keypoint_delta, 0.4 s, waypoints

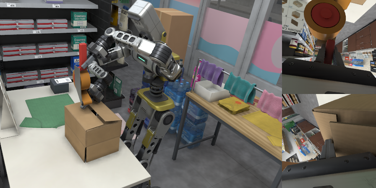R -227 735 1200, -49 56 -67, 47 81 34, 0. L -228 483 1171, -59 64 -49, 59 -7 -81, 22. Base. Camera 956, 5 46 89, 99 -12 0

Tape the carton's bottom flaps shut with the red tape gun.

R500504500500499500500499500 L448511574493498509519498474 B500500500
